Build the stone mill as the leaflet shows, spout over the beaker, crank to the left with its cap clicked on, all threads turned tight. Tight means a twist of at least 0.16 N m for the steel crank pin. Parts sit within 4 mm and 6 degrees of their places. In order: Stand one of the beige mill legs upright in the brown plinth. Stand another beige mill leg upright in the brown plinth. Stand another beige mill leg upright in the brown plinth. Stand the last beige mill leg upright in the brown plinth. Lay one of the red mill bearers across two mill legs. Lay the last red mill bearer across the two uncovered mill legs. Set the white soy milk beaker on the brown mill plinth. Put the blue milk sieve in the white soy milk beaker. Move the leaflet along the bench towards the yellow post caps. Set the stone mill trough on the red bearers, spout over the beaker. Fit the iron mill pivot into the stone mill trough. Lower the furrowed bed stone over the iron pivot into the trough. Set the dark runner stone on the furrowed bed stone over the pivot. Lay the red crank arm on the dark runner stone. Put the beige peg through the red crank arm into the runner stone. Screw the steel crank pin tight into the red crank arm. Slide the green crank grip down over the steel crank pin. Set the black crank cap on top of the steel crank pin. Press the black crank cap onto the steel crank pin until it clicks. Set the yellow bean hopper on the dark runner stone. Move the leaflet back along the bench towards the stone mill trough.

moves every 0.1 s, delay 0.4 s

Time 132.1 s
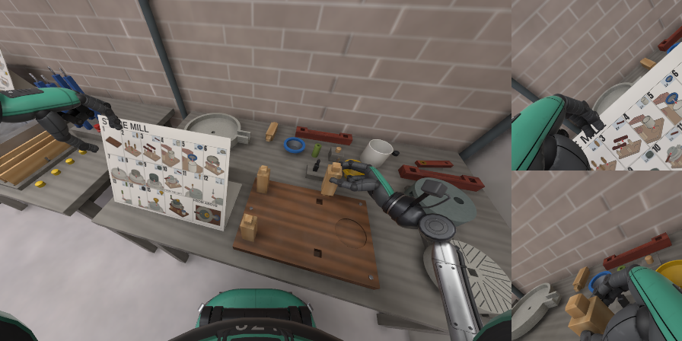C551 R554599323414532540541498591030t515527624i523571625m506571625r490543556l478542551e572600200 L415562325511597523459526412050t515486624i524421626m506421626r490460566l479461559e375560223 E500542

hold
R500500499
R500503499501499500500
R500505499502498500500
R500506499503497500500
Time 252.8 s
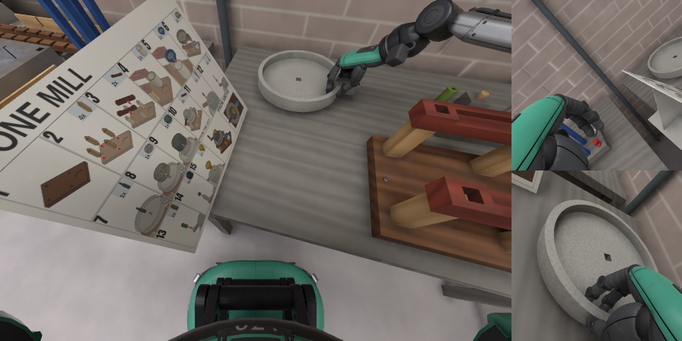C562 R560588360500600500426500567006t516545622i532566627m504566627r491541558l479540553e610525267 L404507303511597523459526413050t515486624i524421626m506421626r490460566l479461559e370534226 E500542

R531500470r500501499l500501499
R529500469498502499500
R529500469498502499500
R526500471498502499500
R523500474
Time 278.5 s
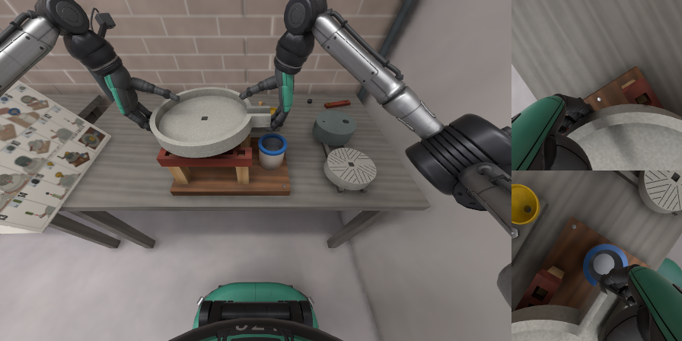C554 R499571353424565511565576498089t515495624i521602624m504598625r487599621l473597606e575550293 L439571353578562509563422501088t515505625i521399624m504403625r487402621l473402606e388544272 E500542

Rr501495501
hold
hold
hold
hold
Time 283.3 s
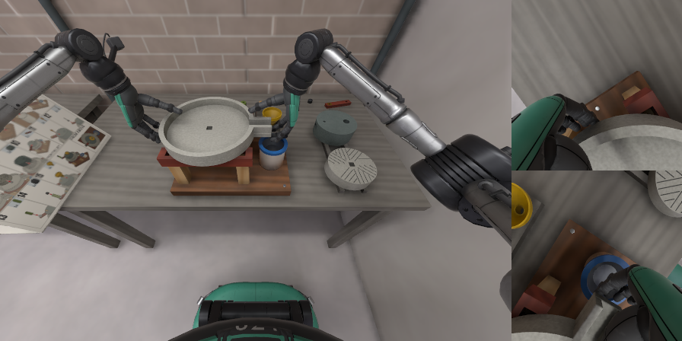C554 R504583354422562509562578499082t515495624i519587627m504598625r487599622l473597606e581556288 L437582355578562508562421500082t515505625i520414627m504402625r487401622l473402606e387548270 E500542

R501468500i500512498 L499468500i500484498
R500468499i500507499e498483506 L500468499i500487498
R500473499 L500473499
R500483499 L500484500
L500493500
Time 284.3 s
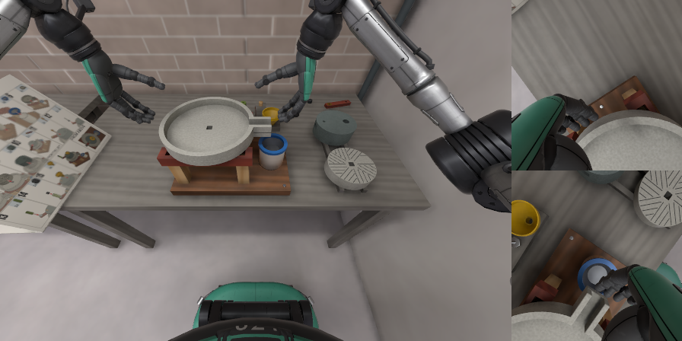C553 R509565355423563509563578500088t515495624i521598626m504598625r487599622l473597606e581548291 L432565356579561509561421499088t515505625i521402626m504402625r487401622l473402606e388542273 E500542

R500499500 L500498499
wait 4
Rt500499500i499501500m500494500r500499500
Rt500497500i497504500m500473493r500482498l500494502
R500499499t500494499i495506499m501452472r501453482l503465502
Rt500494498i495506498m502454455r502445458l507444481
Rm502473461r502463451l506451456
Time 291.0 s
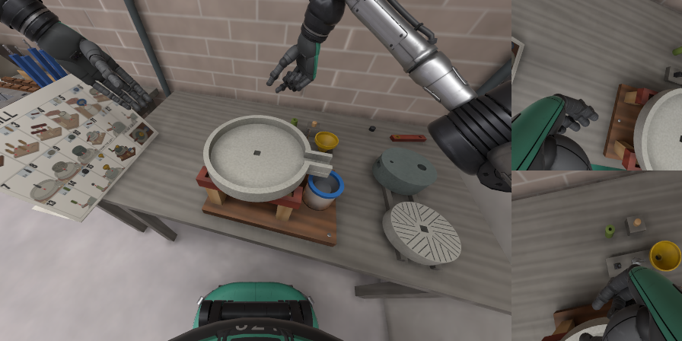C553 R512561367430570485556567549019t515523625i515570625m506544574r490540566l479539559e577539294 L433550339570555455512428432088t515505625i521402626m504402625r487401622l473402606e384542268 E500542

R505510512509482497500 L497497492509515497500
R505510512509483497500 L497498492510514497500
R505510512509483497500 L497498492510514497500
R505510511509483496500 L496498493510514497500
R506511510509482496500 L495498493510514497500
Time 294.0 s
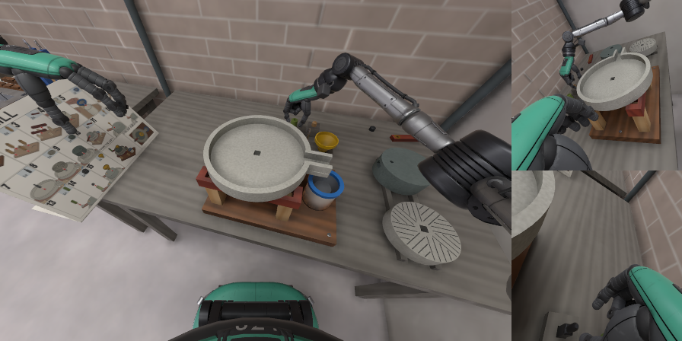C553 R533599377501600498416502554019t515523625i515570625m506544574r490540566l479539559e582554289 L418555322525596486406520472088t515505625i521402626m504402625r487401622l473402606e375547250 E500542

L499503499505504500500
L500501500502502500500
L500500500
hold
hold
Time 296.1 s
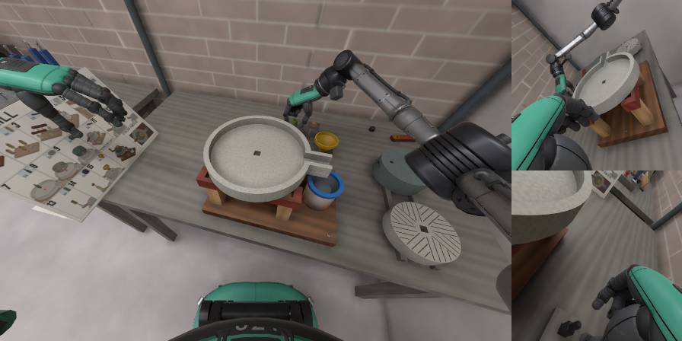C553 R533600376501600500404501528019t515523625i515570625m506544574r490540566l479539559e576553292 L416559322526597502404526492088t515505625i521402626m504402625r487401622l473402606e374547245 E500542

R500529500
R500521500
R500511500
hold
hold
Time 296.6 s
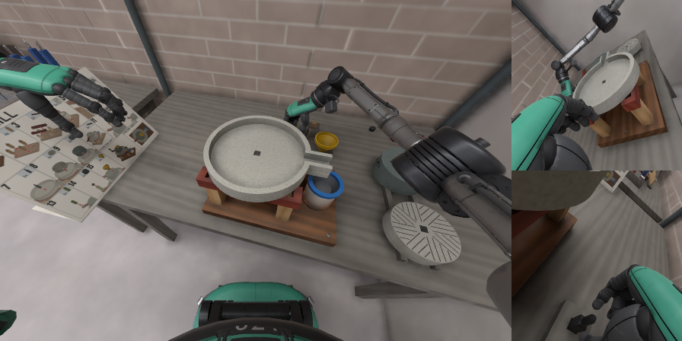C553 R534611376502600499403502525019t515523625i515570625m506544574r490540566l479539559e572556292 L416559322526597502404526492088t515505625i521402626m504402625r487401622l473402606e374547245 E500542

hold
Rt501507499i500496500
hold
Ri500496500
Rt500504500i500496500
Ri500496500
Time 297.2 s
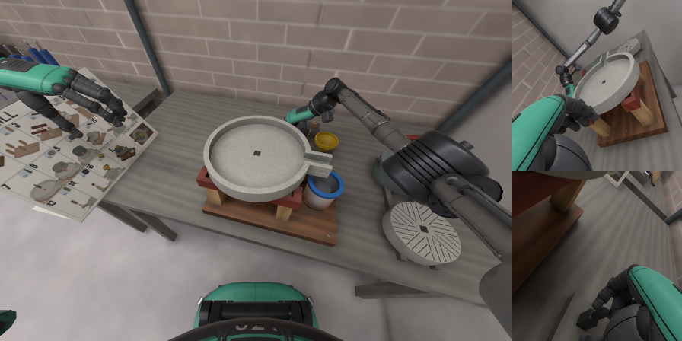C553 R534617376502600500403502525019t515523625i515570625m506544574r490540566l479539559e569557292 L416559322526597502404526492088t515505625i521402626m504402625r487401622l473402606e374547245 E500542

Rt499502500i500496500
Rt499503500i500496500
Rt499504500i500495500
Ri500495500
Rt500502499i500497499
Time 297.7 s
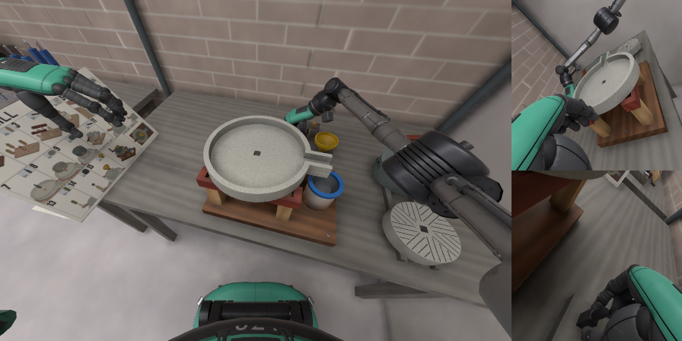C553 R534617376502600500403502525008t516531624i516564625m506544574r490540566l479539559e569557292 L416559322526596502404526492088t515505625i521402626m504402625r487401622l473402606e374547245 E500542

Rt502509497i502490496m500500498r500500498l500500499
Rt502516494i503483493m500500497r500500497l501500497
R500494500t502519493i503481492
R500485499i503482493m500500497r500500497
R500471498m500500497r500500497l501500498
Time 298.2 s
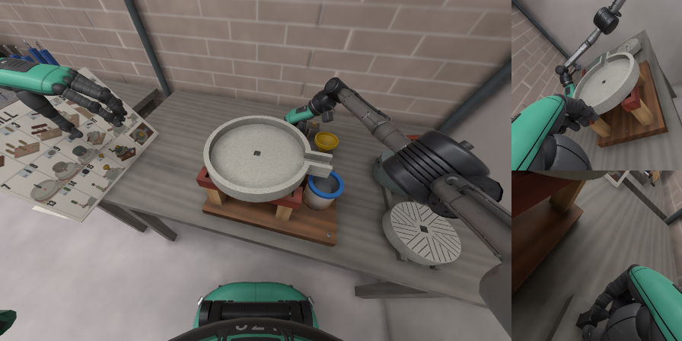C553 R534617376502600500403502525004t515533624i515561626m506544574r490540566l479539559e569557292 L416559322526596502404526492088t515505625i521402626m504402625r487401622l473402606e374547245 E500542

R498458496500501501500m500500497l500500498e521490498
R495448494500502501500m500500497r500500497l500500498
R493445489m500500497r500500497l500500498
R490445486
R489446482m500500497r500501498l500501498
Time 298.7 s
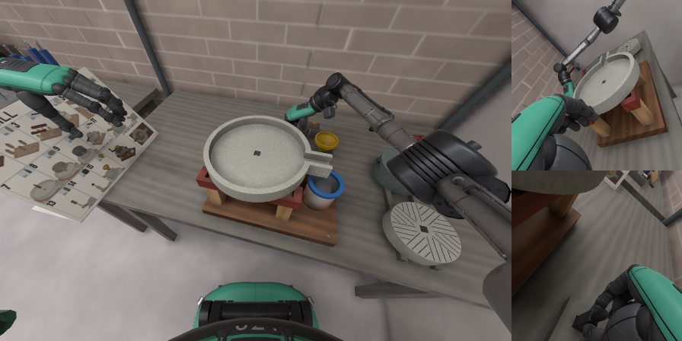C553 R534612376502600499403502525003t515534624i516560625m506544570r490540562l479539556e572556292 L416559322526596502404526492088t515505625i521402626m504402625r487401622l473402606e374547245 E500542

R486448479
R483450475
R480455471500499500500m500501497r499501499l500501499e512487497
R478459467
R475466463499499500500
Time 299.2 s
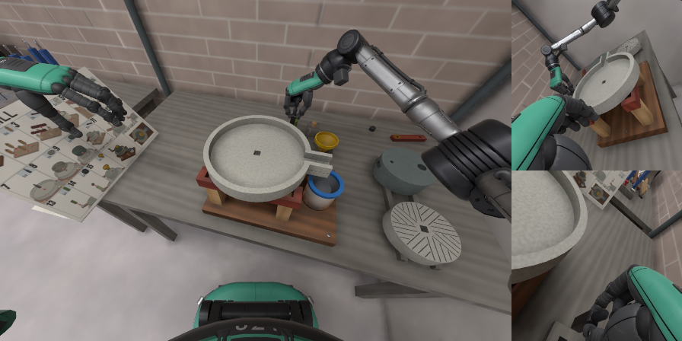C554 R530588371502600500404502527003t515534624i516560625m506544567r490540559l479539553e582550290 L416558322526596502404526492088t515505625i521402626m504402625r487401622l473402606e374547245 E500542

R472473459r500501499l500501499
R470483456499499501500
R469493454
R470504456
R472515459500499500500e505508495
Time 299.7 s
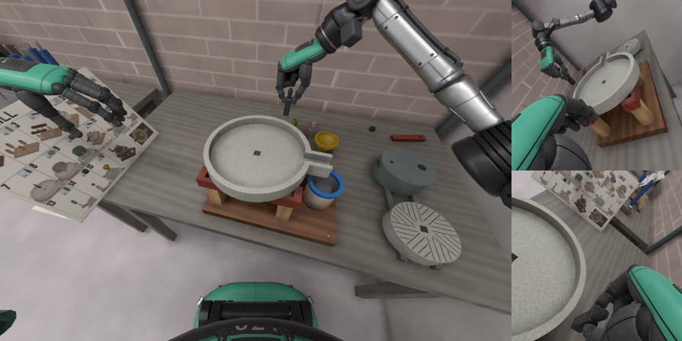C553 R520564356502600500404502527003t515534624i516560625m507545563r490541557l478541552e588545289 L416558322526596502404526492088t515505625i521402626m504402625r487401622l473402606e374547245 E500542

R478522466
R484523475
R489518484499499501500
hold
hold
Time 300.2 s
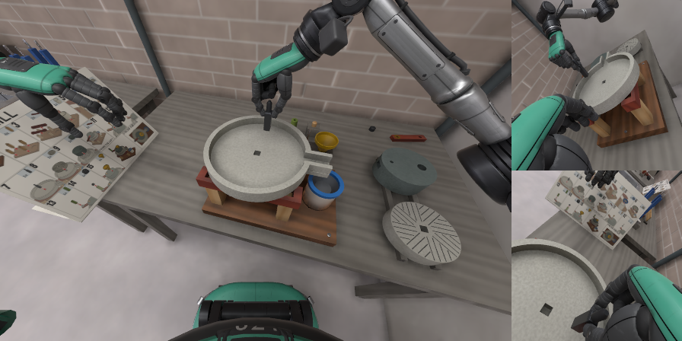C553 R505563334502600500403502526003t515534624i516560625m507545563r490542556l478542551e591548286 L416559322526596502404526492088t515505625i521402626m504402625r487401622l473402606e374547245 E500542

R500499500
hold
hold
R500502500498500499500
R500504501496501498500
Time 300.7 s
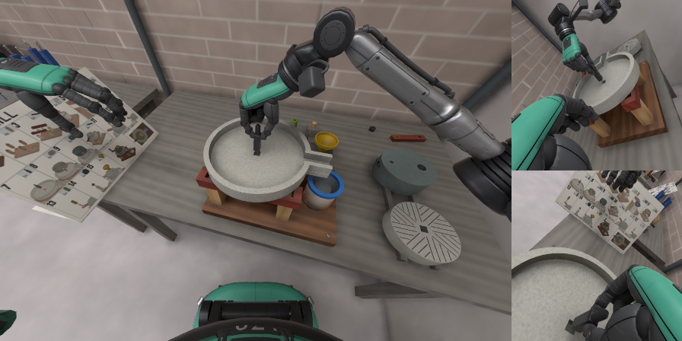C553 R500570326501600500403501525003t515534624i516560625m507545563r490542556l478542551e592551285 L416559322526596502404526492088t515505625i521402626m504402625r487401622l473402606e374547245 E500542

R500505501494501498500
R499505501495501498500
R500506501
R500505500
R500505500500500500500
R500505499
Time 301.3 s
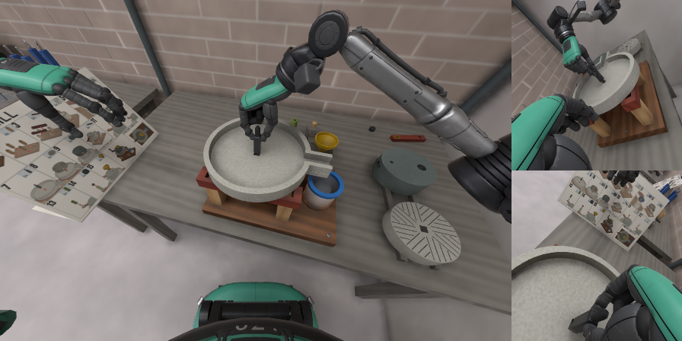C553 R500572326503600494403505525003t515534624i516560625m507545563r490542556l478542551e590551286 L416559322526596502404526492088t515505625i521402626m504402625r487401622l473402606e374547245 E500542

R500506500
R500506500
R500506500
R500505499
hold
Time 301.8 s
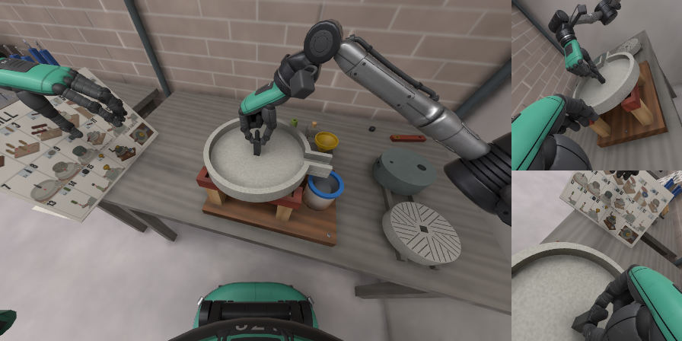C553 R500574327504600493403506525003t515534624i516560625m507545563r490542556l478542551e590552286 L416559322526597502404526492088t515505625i521402626m504402625r487401622l473402606e374547245 E500542

hold
hold
Rt501511497i502489497r500501500
Rt500502500i500498500r500501500
Rt500499500i500501500r500499500
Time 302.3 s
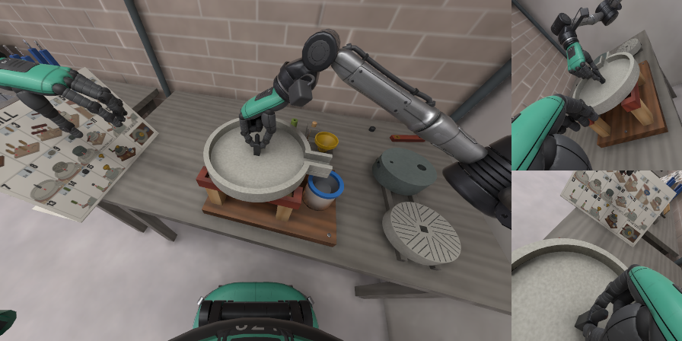C553 R500577326504600493403506525003t515534624i516560625m507545563r490542556l478542551e590554285 L416559322526596502404526492088t515505625i521402626m504402625r487401622l473402606e374547245 E500542

Rt500499500i500501500r500499500
Rt500498499i500502499
R499498500t500498500i500502500
R499491501t500492500i499508500m500499503r500499502l500499502
R499483501m500499504r500499504l500499503
R499475501m500499508l501497504
R500470501t500497500i500502500m500500505r500500506l501498505
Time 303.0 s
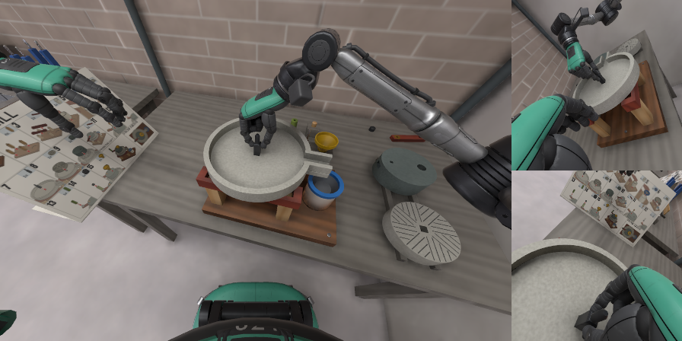C553 R500577326504600493403506525006t515532624i516562625m507545563r490542556l478542551e590554285 L416559322526596502404526492088t515505625i521402626m504402625r487401622l473402606e374547245 E500542

R500470502m500500504r500500505l500500503
R500476502m500500502r500500504l500500503
R499486501m500500502
Rm500500502r500500502
Rm500500502l501500502
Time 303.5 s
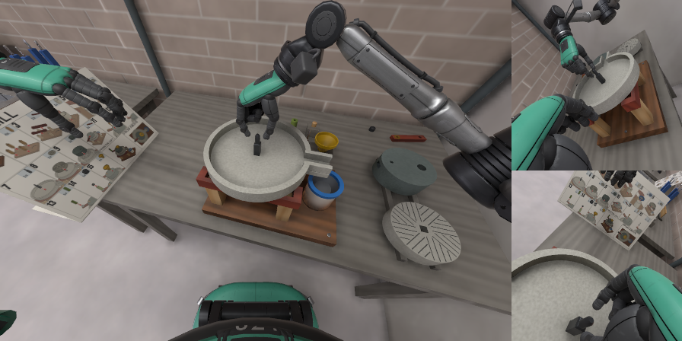C553 R499568327504600493404506526018t515524624i515570625m507544569r490540561l479539555e588550287 L416559322526596502404526492088t515505625i521402626m504402625r487401622l473402606e374547245 E500542

Rm500500502
hold
Rm500500502
hold
hold
hold
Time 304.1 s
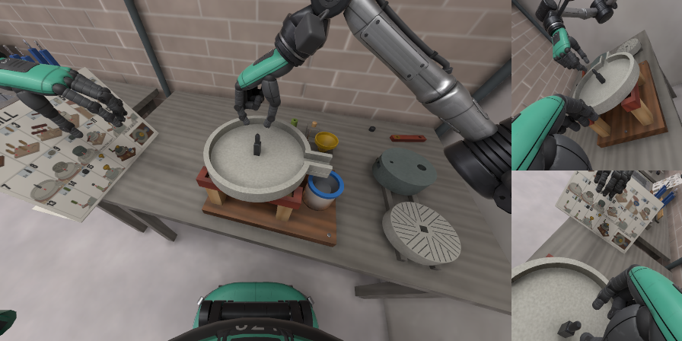C553 R499562328504600493404506526018t514524624i515570625m507544572r490540566l479539559e586547289 L416559322526596502404526492088t515505625i521402626m504402625r487401622l473402606e374547245 E500542

Li500499500
Lt500502500i501497500m500498501r500507500l500501500
Lt500504499i502495500m501496501r500532493l501519504
Lt500506498i502494499m502494500r502552471l505548494
Lt500506499i502495499m502494500r503549449l507557467
Lr504527455l505538451
Lr502507475l502512461
Lr500501491l500499484
Lr500500495l500498495
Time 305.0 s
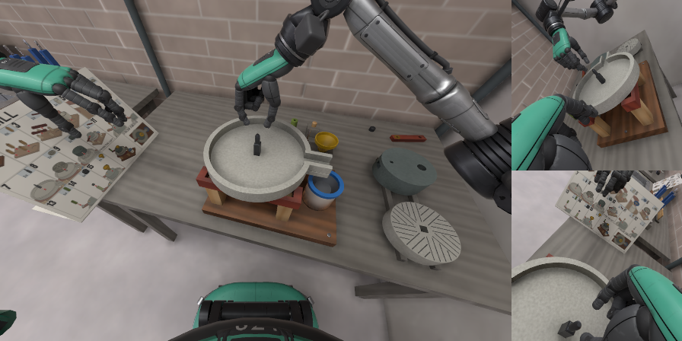C553 R499562328504600493404506526018t514524624i515570625m507544574r490540566l479539559e586547289 L416559322526596502404526492096t515509624i523396625m505397625r486445606l475437607e374547245 E500542

Rt501499501i500502501
Rt500491502i501511502m499501511 Ll500500498
Rt500479502i503522502m498513534 Ll500500499
Rt500470499i506528499m497536547
Rt501473497i505522497m498554538
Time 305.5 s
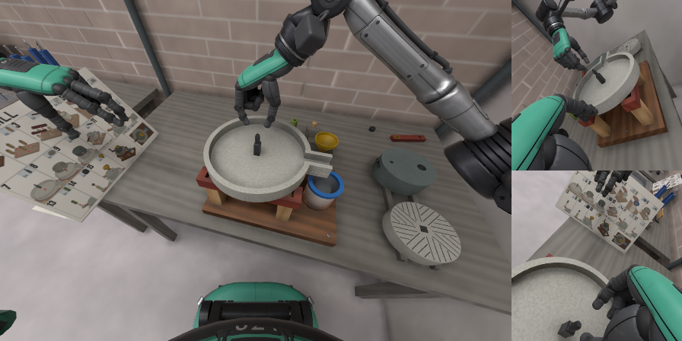C553 R499562328504600493404506526018t514524624i515570625m507544574r490540566l479539559e586547289 L416559322526596502404526492096t515512623i524395624m506394626r490460567l479461561e374547245 E500542

Ri506514497m502550519
Ri504507498m502529503
Rt500497499m502514499
hold
hold
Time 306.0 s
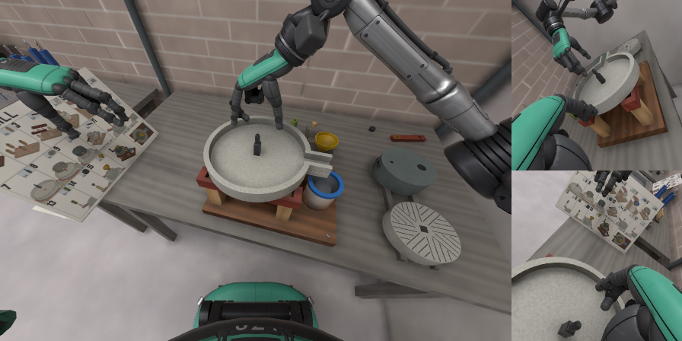C553 R499562328504600493404506526085t515493624i521601626m504584625r490540566l479539559e586547289 L416559322526596502404526492096t515512623i524395624m506394626r490460566l479461560e374547245 E500542

hold
R500498500 L500498499
R500492499e498496498 L500492499e502497500
R501484499e495491496 L500484499501500500500e504495502
R501476498501500500500e493485494 L500476499e507492504
R500473498e492482494 L501473498e508490506
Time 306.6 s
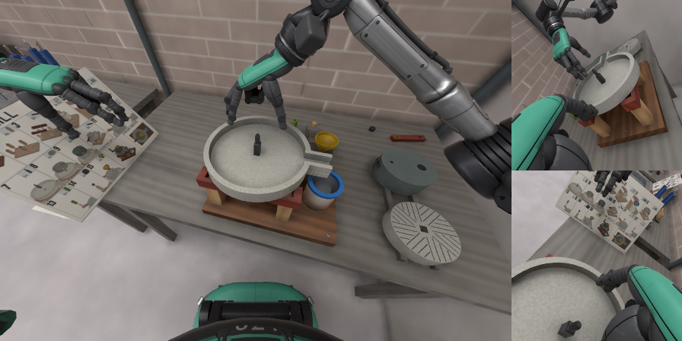C553 R499562328504600493404506526096t515488623i524606624m506606625r490540566l479539559e586547289 L416559322526596502404526492096t515512623i524395624m506394626r490460566l479461560e374547245 E500542

R500471499e491479495 L500470499e509488507
R500474501e493479495 L500474500e508486505
R500478501e494480495 L500478500e507485504
R500481500e496481494 L500481500e506484502
R500479500e495481494 L500478500e506483503
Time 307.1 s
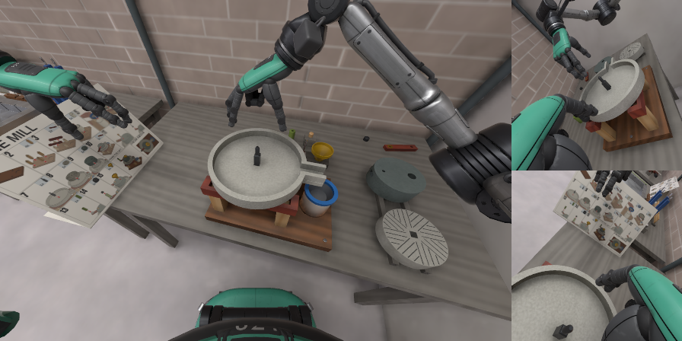C551 R499561332504600494404506526096t515488623i524606624m506606625r490540566l479539559e584551292 L416558326526596503404527492096t515512623i524395624m506394626r490460566l479461560e376553251 E500542

R500478500e495480495 L500478500e506482503
R500479500e495480495 L500479500e506483502
R500480500e496481495 L500480500e506483502
R500481500e495481495 L500480501e506483502
R500480500e495482495 L500480501e507483503
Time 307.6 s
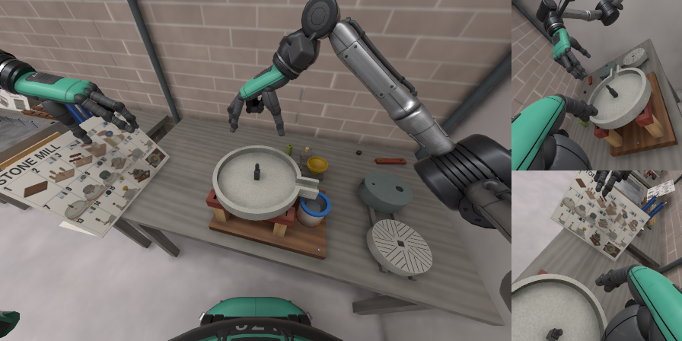C549 R499562336504600493404506526096t515488623i524606624m506606625r490540566l479539559e581553294 L416559330526596503404526492096t515512623i524395624m506394626r490460566l479461560e380557258 E500542

R501481500e495482495 L501481501e507483503
R501485500499500500500e495485495 L500485500499500500500e507484501
R500493501e495492496 L500492500e506492501
Re496499498 L500498500e504499501
hold
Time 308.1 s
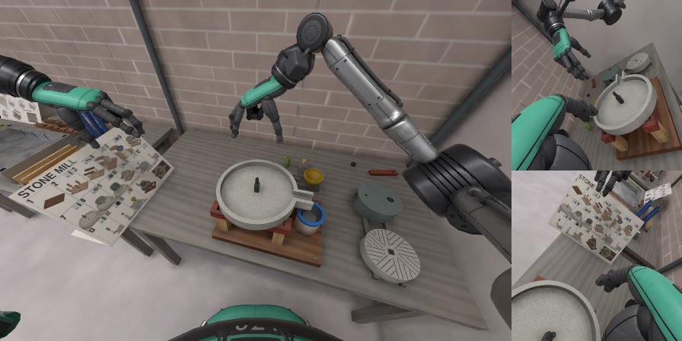C546 R499564341504600493404506526096t515488623i524606624m506606625r490540566l479539559e578557296 L416561335526596503404526492096t515512623i524395624m506394626r490460566l479461560e383562264 E500542

hold
hold
hold
hold
B499499499
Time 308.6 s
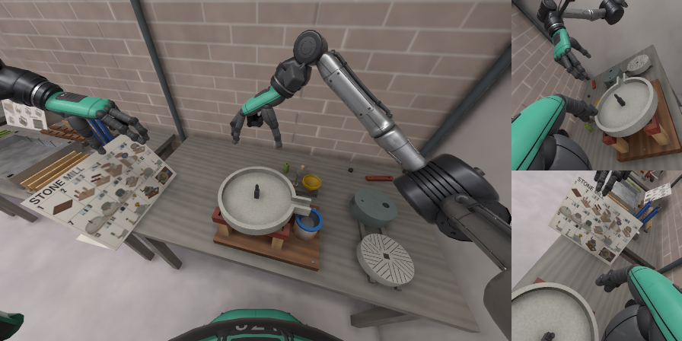C545 R499568343504600492403506525096t515488623i524606624m506606625r490540566l479539559e576559296 L416565337526596502404526492096t515512623i524395624m506394626r490460566l479461560e385564266 E500542

B497497492
B492491479
B487485464
B482479451
B478475440
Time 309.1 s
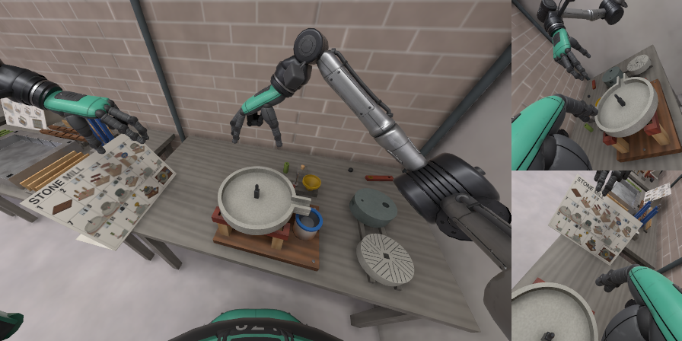C545 R499567343504600492403506525096t515488623i524606624m506606625r490540566l479539559e576559296 L416564337526596502404526492096t515512623i524395624m506394626r490460566l479461560e385564266 E500542

B474472431
B471470424
B469469420
B469468419
B471469422
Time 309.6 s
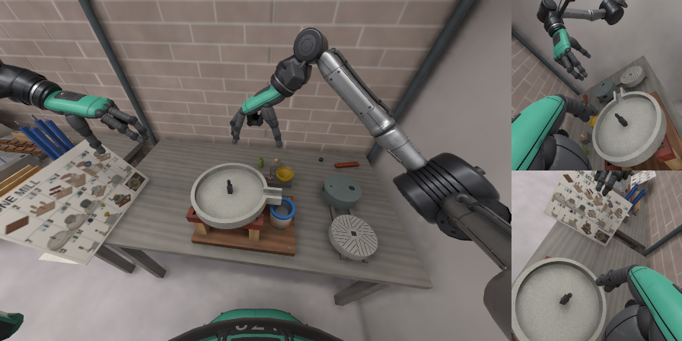C545 R499568343505600492404506525096t515488623i524606624m506606625r490540566l479539559e577558296 L416564337526596502404527492096t515512623i524395624m506394626r490460566l479461560e385564266 E500542

B473470427
B476473434
B479478444
B484483457
B490488472
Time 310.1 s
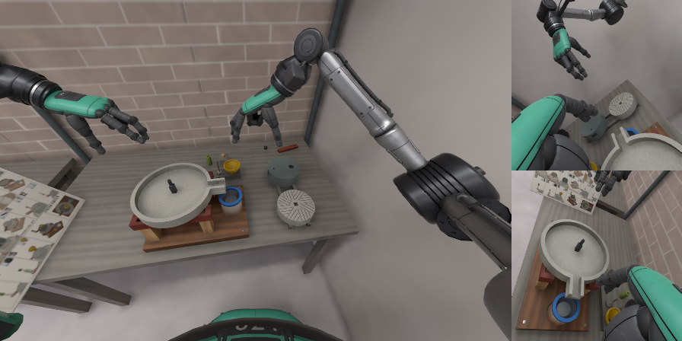C545 R499567343504600492403506525096t515488623i524606624m506606625r490540566l479539559e572559299 L416564337526597502404526492096t515512623i524395624m506394626r490460566l479461560e382564264 E500542

B496494486
hold
hold
hold
hold
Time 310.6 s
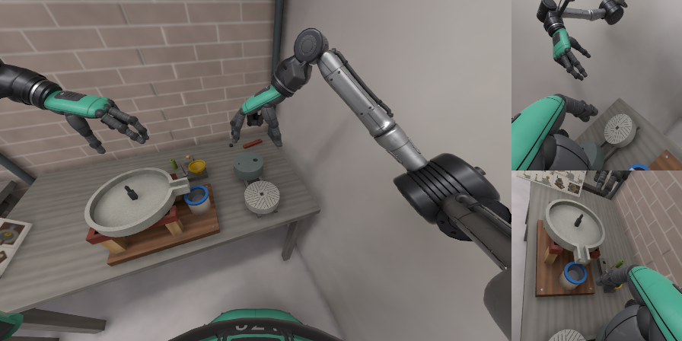C545 R499567343504600493403506526096t515488623i524606624m506606625r490540566l479539559e575559297 L416564337526597502404526492096t515512623i524395624m506394626r490460566l479461560e384564266 E500542

hold
hold
hold
hold
hold
